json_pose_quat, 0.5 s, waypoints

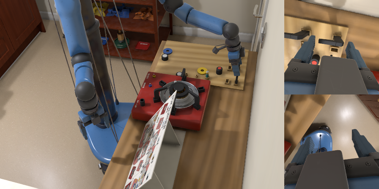R 403 -487 146, 4 -3 -100, -34 -94 2, 94. L 708 225 101, 24 9 -97, 33 -94 0, 76. Base. Camera 1166 -1031 1259, -46 52 -71, 80 60 -8
{"right": {"position": [0.403, -0.487, 0.146], "rotation": [0.014, 0.985, -0.172, 0.022], "gripper": 0.094}, "left": {"position": [0.708, 0.225, 0.101], "rotation": [0.023, -0.977, -0.168, -0.127], "gripper": 0.076}, "base": [0.000, 0.000, 0.000]}

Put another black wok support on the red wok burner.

{"right": {"position": [0.402, -0.487, 0.146]}, "left": {"position": [0.712, 0.226, 0.078], "rotation": [0.023, -0.977, -0.168, -0.128]}}
